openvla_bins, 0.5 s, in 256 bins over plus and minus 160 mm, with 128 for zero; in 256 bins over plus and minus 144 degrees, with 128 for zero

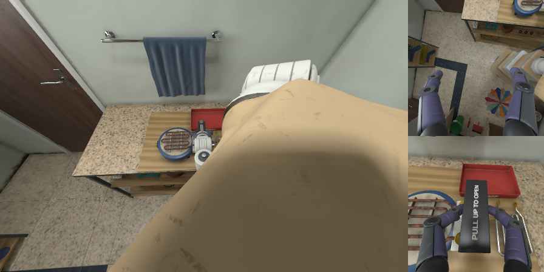R -12 -25 771, -4 -27 96, 100 -3 3, 37, tips 0 -28 145, 0 26 146. L -363 269 44, -26 22 94, 94 -15 30, 126, tips 0 75 146, 0 -74 147. Base. Head -63 55. Camera 787, 2 -57 -82

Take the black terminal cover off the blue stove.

228 94 153 128 140 145 45 128 128 128 128 128 128 129 127 128 128 128 128 255 128 128 128 128 128 128 128 128 128 128 128
